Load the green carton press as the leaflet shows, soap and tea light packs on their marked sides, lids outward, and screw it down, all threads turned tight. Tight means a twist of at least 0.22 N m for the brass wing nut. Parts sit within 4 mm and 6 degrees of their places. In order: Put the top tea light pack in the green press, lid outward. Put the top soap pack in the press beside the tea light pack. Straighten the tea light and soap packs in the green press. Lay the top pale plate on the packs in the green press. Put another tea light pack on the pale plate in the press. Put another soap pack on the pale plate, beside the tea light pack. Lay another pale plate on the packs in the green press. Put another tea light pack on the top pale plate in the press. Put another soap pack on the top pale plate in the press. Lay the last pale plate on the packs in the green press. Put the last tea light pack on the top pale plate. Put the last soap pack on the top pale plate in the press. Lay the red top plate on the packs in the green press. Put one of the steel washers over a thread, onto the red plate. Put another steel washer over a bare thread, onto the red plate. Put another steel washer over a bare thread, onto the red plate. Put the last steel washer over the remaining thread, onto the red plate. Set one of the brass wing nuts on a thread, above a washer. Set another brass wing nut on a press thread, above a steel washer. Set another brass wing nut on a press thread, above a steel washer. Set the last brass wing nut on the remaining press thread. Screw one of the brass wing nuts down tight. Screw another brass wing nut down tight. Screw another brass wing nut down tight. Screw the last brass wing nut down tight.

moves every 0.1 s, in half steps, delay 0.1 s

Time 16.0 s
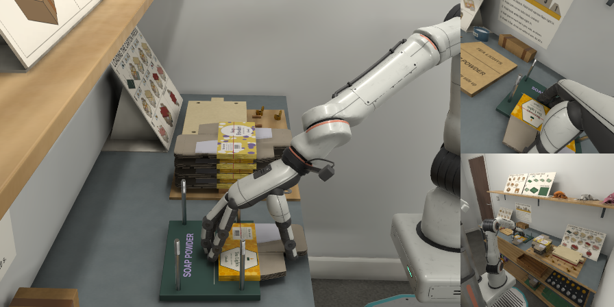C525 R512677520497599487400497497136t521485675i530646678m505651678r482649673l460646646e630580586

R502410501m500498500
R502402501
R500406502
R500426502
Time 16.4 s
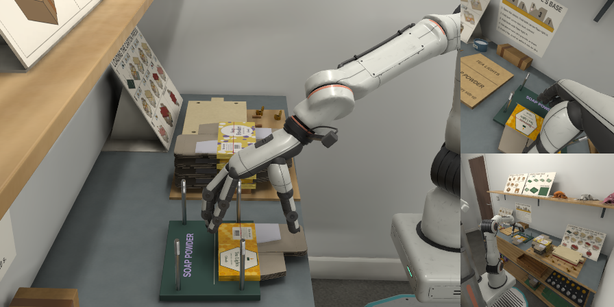C525 R513659520497599487400496497136t521485675i530646678m505649678r482649673l460646646e634579589

R502448501
R502474501
hold
hold
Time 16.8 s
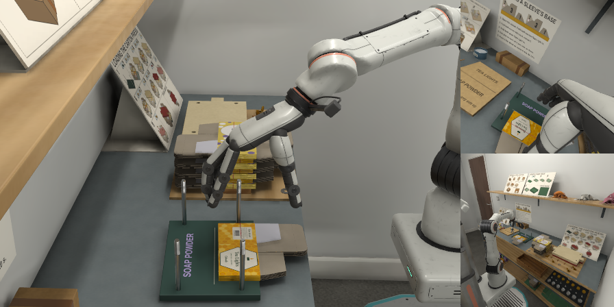C525 R513647520497599487400496497136t521485675i530646678m506649678r482649673l460646646e636579589

hold
R500498502
R500498515t500492496i500509496m500505497r500506497l500505496
R495498538t500491495i500514493m500508495r500509495l500506496
R494496566
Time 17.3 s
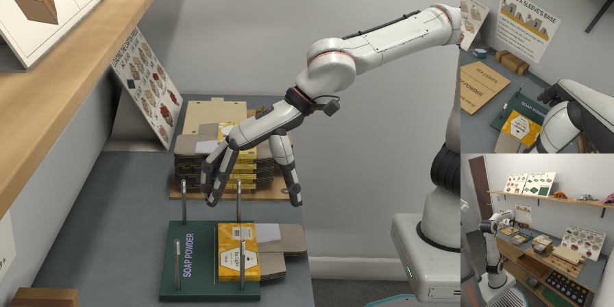C525 R512647522497599487400497497136t522481674i529648677m505652676r482653671l461647645e636579589

R491498587i501510495
R490498599i501509496l499505497
R491498601502502500500
R491496601l499505497
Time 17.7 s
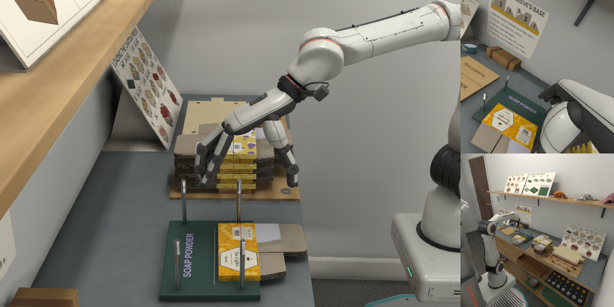C525 R510647544497599487400497497136t521476671i530657674m505657673r482658668l460653642e642579593

R489498602
R489498602502502500500
R489500602l500501499
R490500599504502499500
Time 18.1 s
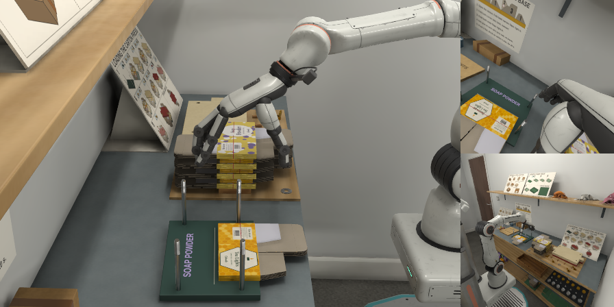C525 R507647563497599487400497498136t521476670i530658673m505657673r482658668l460654641e644579594

R489498602
R489498602502502500500l499504498
R491498601501502498500l499504497
R490498599l500502498
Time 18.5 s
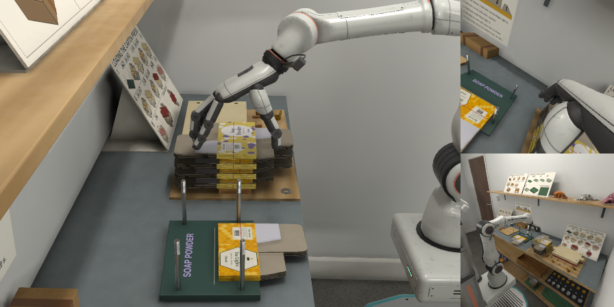C525 R505647588498599487400498498136t521476670i530658673m505657673r482658668l460655641e642579593

R488498600504502499500
R489500602
R490498599
R490498599502502500500
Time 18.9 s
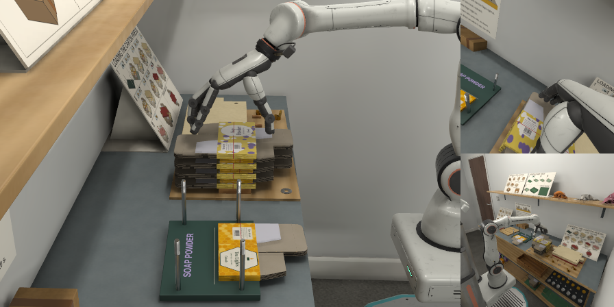C525 R502647610499599488400499499136t521476670i530658673m505657673r482658668l460655640e635579595

R488498600502504500500
R491500585
R493498564
R497498538
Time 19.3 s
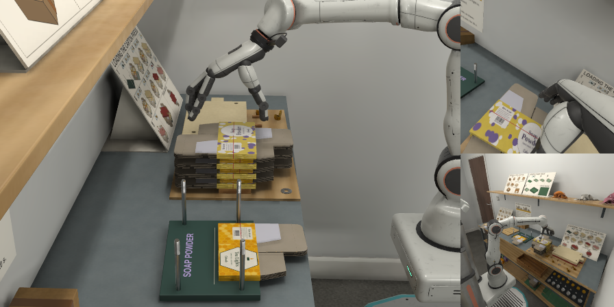C525 R500647629499599488400499500136t521476670i530658673m505657673r482658668l460655640e628580599

R502498514
hold
hold
R500500498502500500500
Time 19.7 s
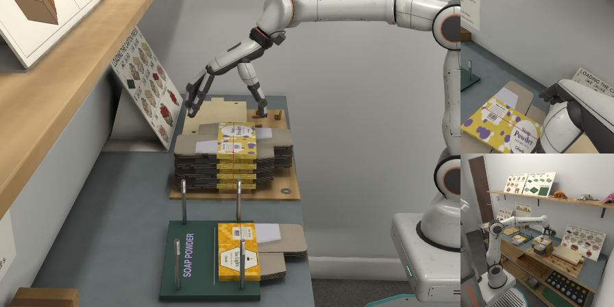C525 R500647631499599489400499501136t521476670i530658673m505657673r482658668l460655640e628580600

hold
R502498500
R502512501
R502538500
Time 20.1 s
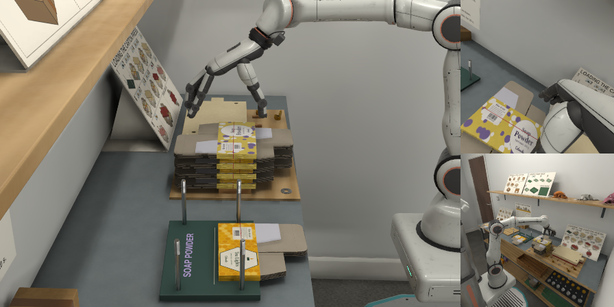C525 R500648631499599490400499501136t521476670i530658673m505657673r482658668l460655640e627580600

R502552500500502500500
R502548500
R502534500
hold
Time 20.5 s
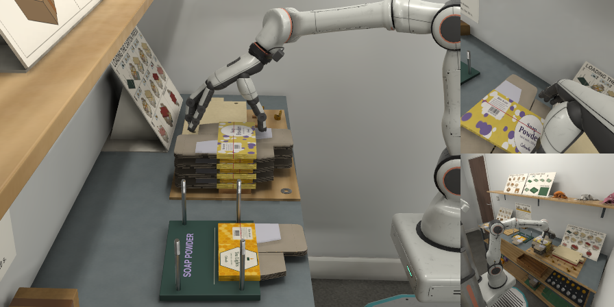C525 R500658631500599489400500501136t521476670i530658673m505657673r482658668l460655640e627580600

R502500500
hold
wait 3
R501498498
hold
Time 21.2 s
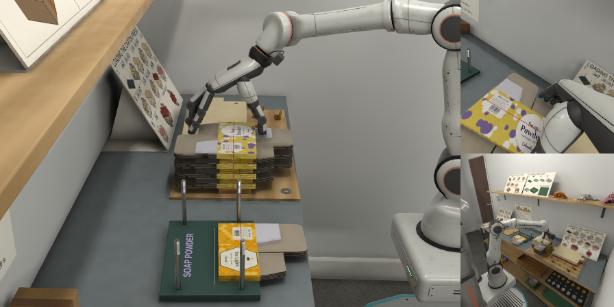C525 R500658631499599490400500501136t521476670i530658673m505657673r482658668l460655640e627580600

hold
hold
Rt500505503i500486505m500495503r500495503l500494505
Rt500511506m500489505r500489505l500490507
Rt500511505i500491503m500489504r500488504l500490507
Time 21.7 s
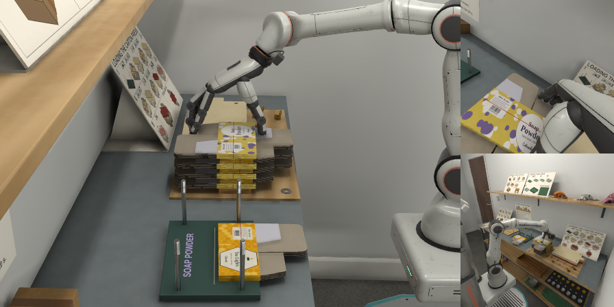C525 R500658631499599490400499501136t521479673i530646678m506652676r482653671l460649644e627580600

R502500500t500499499i500503499m500489502r500489502l500496503
Rt501509502i500497501m500503499r500496501l500498501
Rt500516504i500493502m500504499r500499500
Rt500523506i500490503m500501500
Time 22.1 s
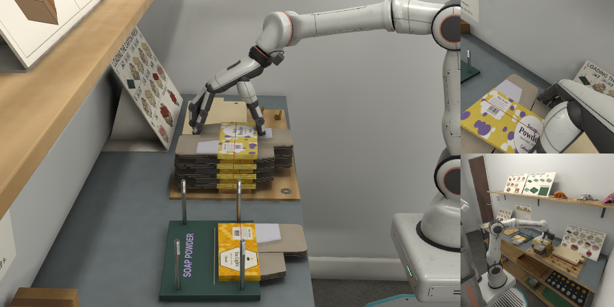C525 R500658631499599490400499501136t521480673i530646678m505648677r482644673l461642649e627580600

Rt500521505r500497501
Rt501521505i499488503m500497501r500496501l500501500
Ri499487503
R500486500
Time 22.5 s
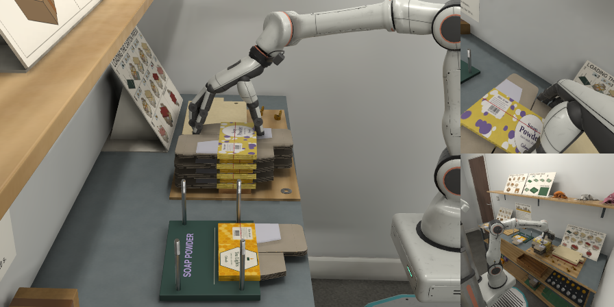C525 R500658631499599490400500501136t521483674i530646678m505646678r482645673l461641649e627580600

R501462498
R498440484
R490432459
R481448433500498500500
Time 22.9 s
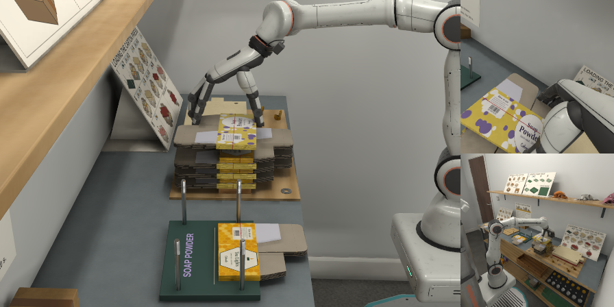C525 R499650628499599490400499502136t521483674i530646678m505646678r482645673l461642649e628580599

R475472409
R472494398
R471498396
R471498394499498502500t499518504i500486503
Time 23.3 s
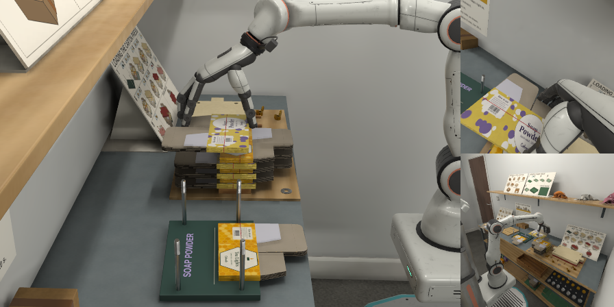C525 R492645605500600491400500501136t521483674i530646678m505646678r482645673l461642649e627580596

R471498396
R471498394498498500500
R473498393
R472498398498498500500
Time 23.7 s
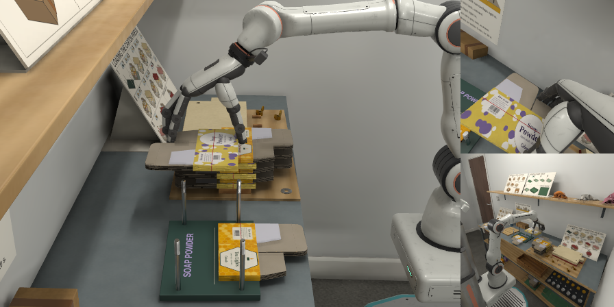C525 R485645581500600491400500500136t521483674i530645678m505646678r482645673l461642649e622581593

R471496396
R471498396
R471498396497498503500
R471498396
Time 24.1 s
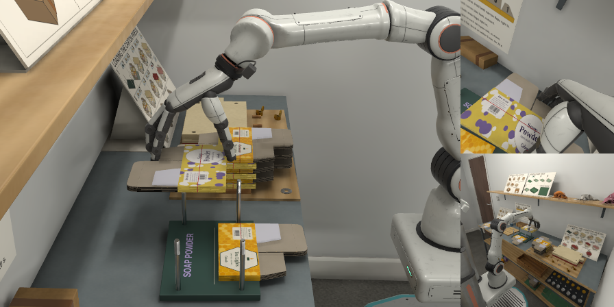C525 R479645558500600491400500499136t521483674i530645678m505646678r482645673l461642649e614583588

R471496396498498500500
R477500409498498500500
R483506434
R491506463
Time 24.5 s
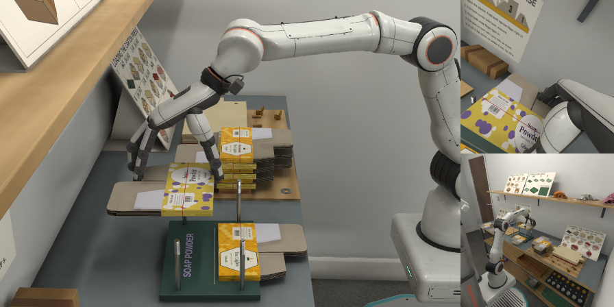C525 R474646539501600491400501498136t521483674i530645678m505646678r482645673l461642649e606587583

R497500488
hold
R503496503
hold
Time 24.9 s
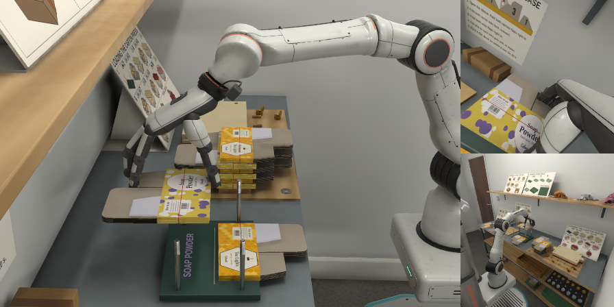C525 R472646536500600490400500498136t521483674i530645678m505646678r482645673l461642649e604588581

hold
Rt501518504r501495501
R501496506
hold
hold
